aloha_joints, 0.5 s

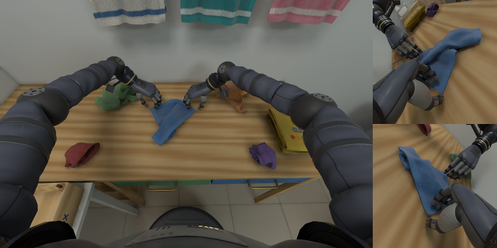R joints 72 20 -85 55 115 -59 -69, 614 -39 809, 0 6 -100, -1 100 6, 31, tips 15 24 125, 21 70 125, 4 70 125, -12 71 122, -28 73 109. L joints 76 24 -92 39 130 -76 -98, 624 173 809, -1 -6 -100, 21 98 -6, 32, tips 15 -23 124, 21 -70 125, 4 -70 125, -12 -71 122, -27 -73 109. Torso joints 655. Base. Head 0 54. Camera 123 0 1357, 58 0 -81, 0 -100 0
[1.325, 0.426, -1.614, 0.685, 2.270, -1.334, -1.706, 0.33, 0.015, -0.023, 0.124, 0.021, -0.070, 0.125, 0.004, -0.070, 0.125, -0.012, -0.071, 0.122, -0.027, -0.073, 0.109, 1.258, 0.345, -1.489, 0.964, 2.007, -1.033, -1.203, 0.33, 0.015, 0.024, 0.125, 0.021, 0.070, 0.125, 0.004, 0.070, 0.125, -0.012, 0.071, 0.122, -0.028, 0.073, 0.109, 0.655, 0.000, 0.000, 0.000, 0.001, 0.949]

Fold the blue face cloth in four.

[1.306, 0.410, -1.604, 0.649, 2.271, -1.338, -1.731, 0.34, 0.015, -0.023, 0.124, 0.021, -0.070, 0.125, 0.004, -0.070, 0.125, -0.012, -0.071, 0.122, -0.027, -0.073, 0.109, 1.239, 0.334, -1.481, 0.939, 2.007, -1.028, -1.227, 0.33, 0.015, 0.023, 0.125, 0.021, 0.071, 0.125, 0.004, 0.070, 0.125, -0.012, 0.071, 0.122, -0.028, 0.073, 0.109, 0.655, 0.000, 0.000, 0.000, 0.002, 0.948]
